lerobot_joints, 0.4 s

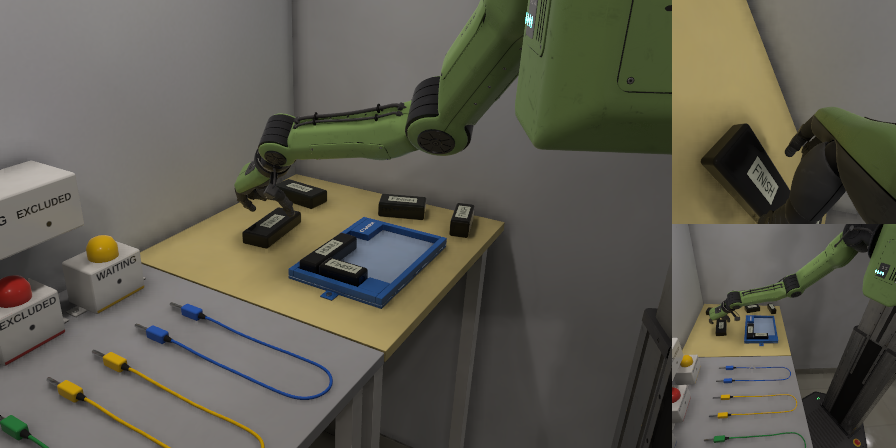R joints 15 37 57 -48 5, 473 -604 55, -26 -50 -83, 94 -34 -9, 49, tips 15 3 124, 14 90 125, 6 44 74, -10 40 66. Torso joints 821. Base. Camera 231 514 546, 9 -90 -42, -99 -10 1
{"j1.pos": 15.2, "j2.pos": 37.4, "j3.pos": 57.4, "j4.pos": -48.3, "j5.pos": 4.8, "grip.pos": 51, "thumb_x.pos": 14.8, "thumb_y.pos": 3.0, "thumb_z.pos": 124.2, "index_x.pos": 14.4, "index_y.pos": 90.0, "index_z.pos": 125.3, "middle_x.pos": 6.3, "middle_y.pos": 43.5, "middle_z.pos": 73.9, "ring_x.pos": -10.3, "ring_y.pos": 40.3, "ring_z.pos": 65.5, "t1.pos": 821.1, "forward.pos": 0.0, "left.pos": 0.0, "turn_left.pos": 0.0}

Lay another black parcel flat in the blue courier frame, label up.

{"j1.pos": 17.0, "j2.pos": 36.1, "j3.pos": 51.2, "j4.pos": -43.5, "j5.pos": 4.1, "grip.pos": 49, "thumb_x.pos": 14.8, "thumb_y.pos": 5.6, "thumb_z.pos": 124.2, "index_x.pos": 14.4, "index_y.pos": 88.1, "index_z.pos": 125.3, "middle_x.pos": 6.3, "middle_y.pos": 43.7, "middle_z.pos": 73.8, "ring_x.pos": -10.3, "ring_y.pos": 40.3, "ring_z.pos": 65.6, "t1.pos": 821.1, "forward.pos": 0.0, "left.pos": 0.0, "turn_left.pos": 0.0}
